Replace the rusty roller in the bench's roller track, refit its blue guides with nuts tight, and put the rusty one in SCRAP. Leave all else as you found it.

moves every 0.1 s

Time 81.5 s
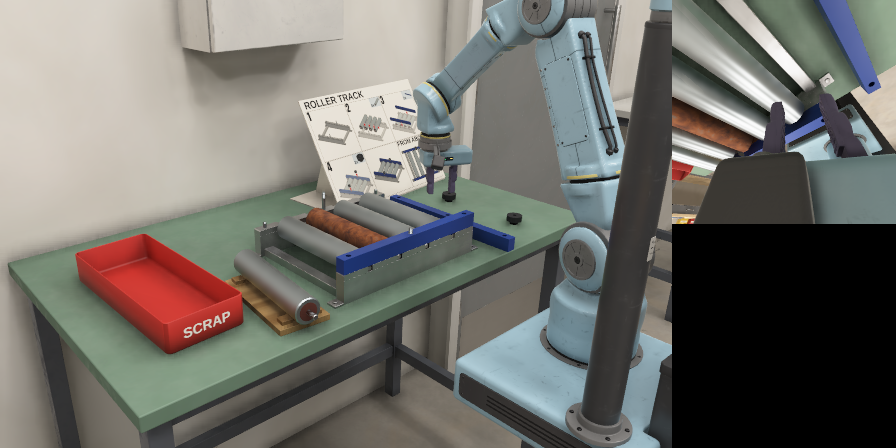C522 R552617582500600500600500509036e591517529

R477500455500536501500
R477501456500535501500
R478501456500535500500
R478503457500536500500
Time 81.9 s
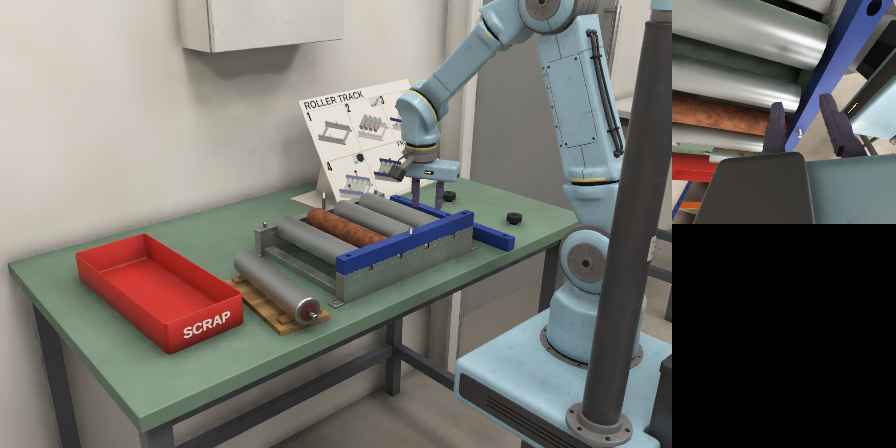C522 R542617563500600500590500456036e588514518

R478507459500534501500
R483514468500526501500
R490520481500516500500
R496522492499508500500
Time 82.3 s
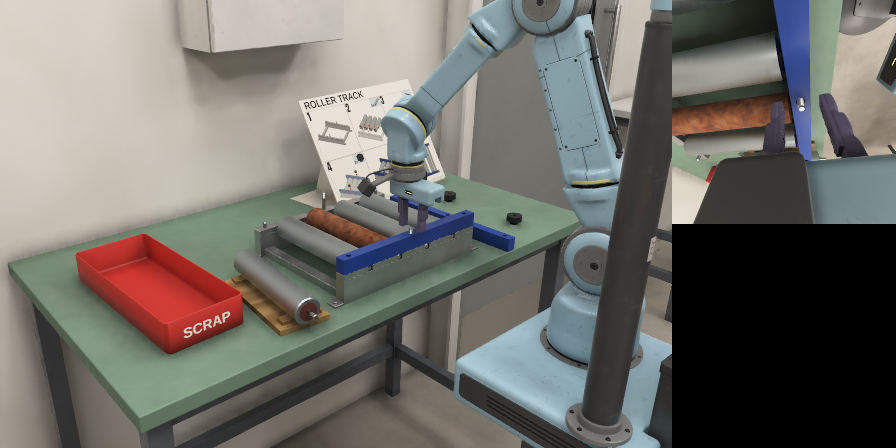C522 R535623549500600501566500425036e583515514

R498520497
R500513499
R500505500
hold
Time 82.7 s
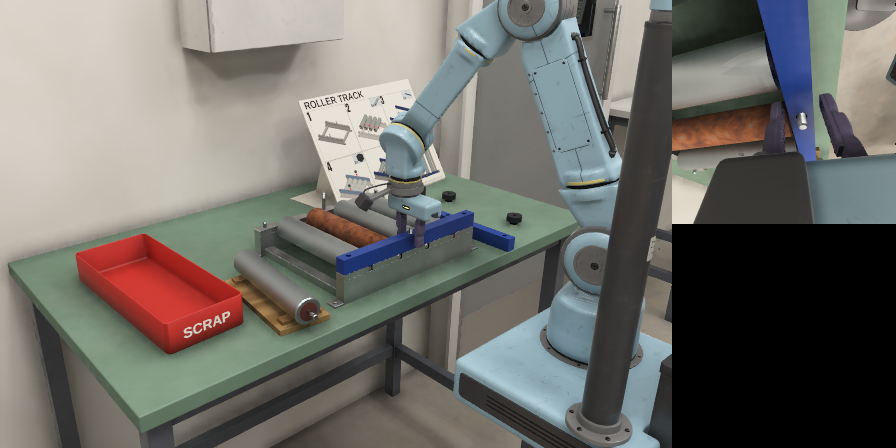C522 R534629548500600500564500424036e580516516

hold
R500501500500500500464
R502501499
R503501497500499500500
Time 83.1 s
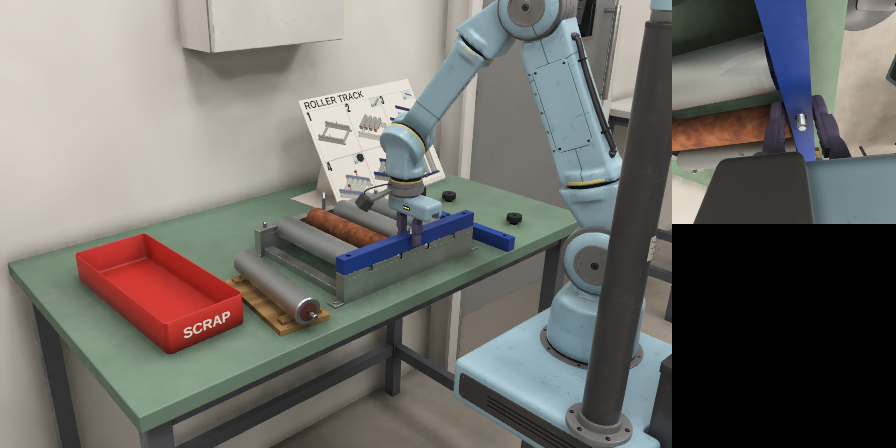C522 R535629548500600500564500423024e580516516

hold
R500499500
R500492500
R500484500
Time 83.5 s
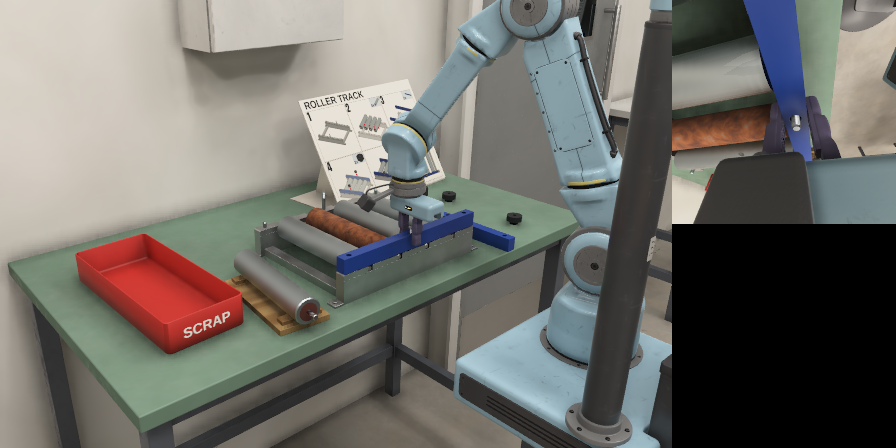C522 R535628547500600500565500424022e581516515

R500475500
R501470502
R505470508500496500500
R510475516500490500500
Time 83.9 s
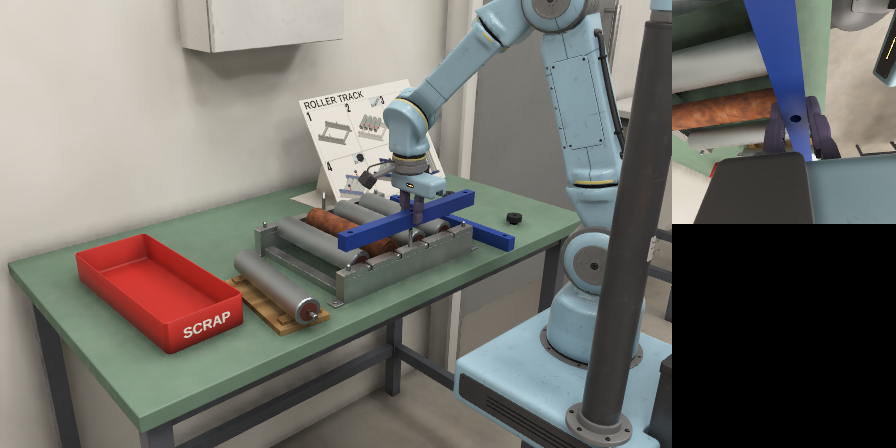C522 R536616549500600500567500426022e588513511

R517483528500482500500
R523490538500475499500
R527496544500472499500
R529498545500471499500
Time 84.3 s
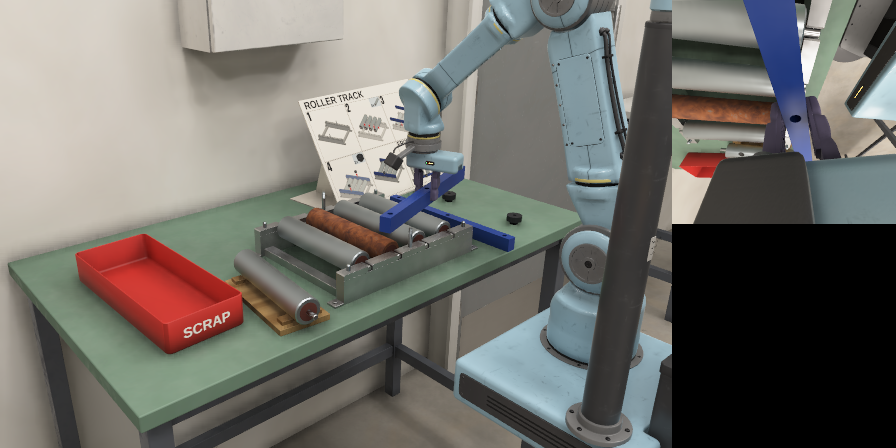C522 R545611564500600500588500453022e592513514

R529499545500471500500
R528499546500471500500
R528500546500471499500e506507527
R528500544500471499500
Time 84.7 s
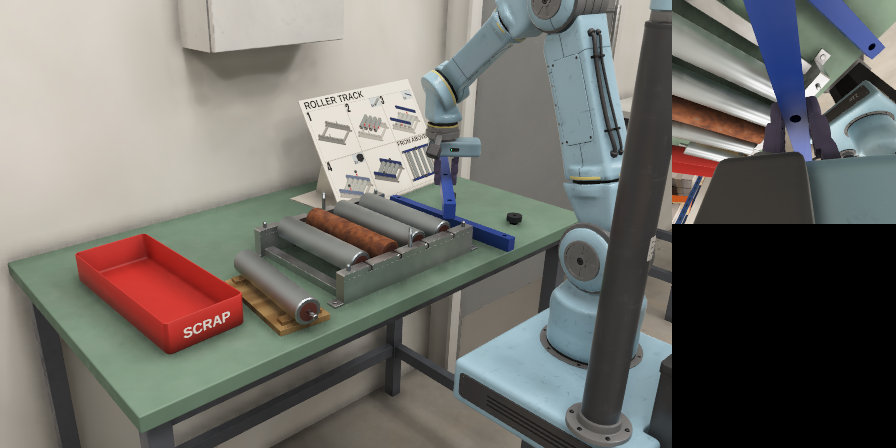C522 R556611581500600500599500490022e594515524

R529499545500471500500
R528500546500471500500
R527506545500471499500
R525514542500472499500
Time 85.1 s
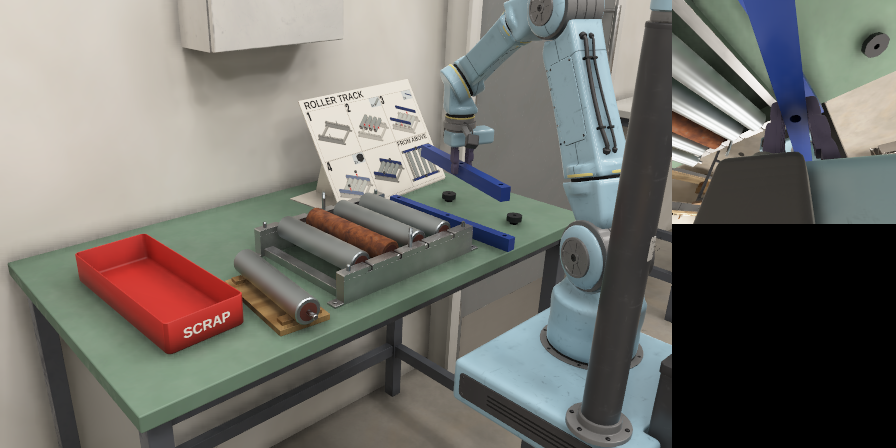C522 R570612603500600499592500538022e597520537

R521527535500477500500
R517538527501483500500
R511546518501488500500
R505547511500493500500
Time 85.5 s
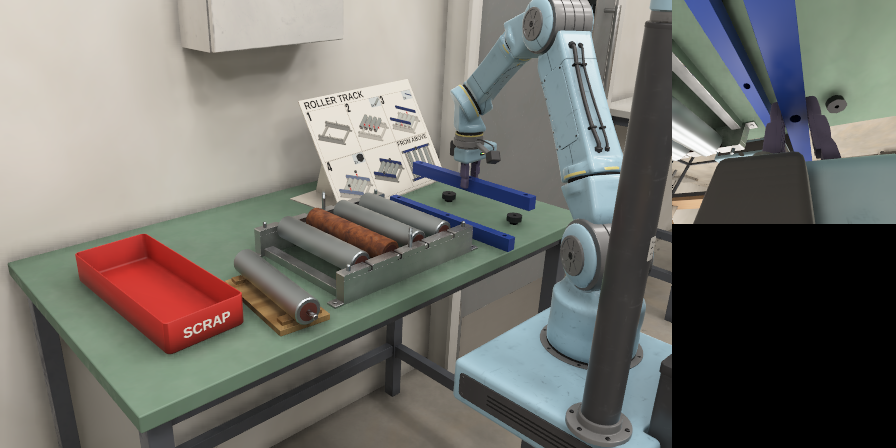C522 R578627616500600500578500562022e599528552

R502541505500497500500
R500533501501499500500
R500522499
R499516499
